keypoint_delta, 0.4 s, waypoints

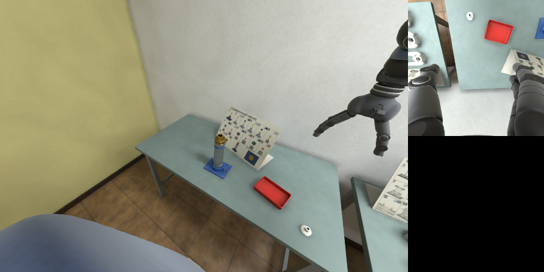R 545 332 408, 0 100 0, -75 0 66, 152, tips 0 -92 177, 15 90 178, -15 90 178. Base. Head 41 37. Camera 714, 0 60 80, 100 1 0

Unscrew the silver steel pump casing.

R500499499500500501500501501t500500500 B438521625
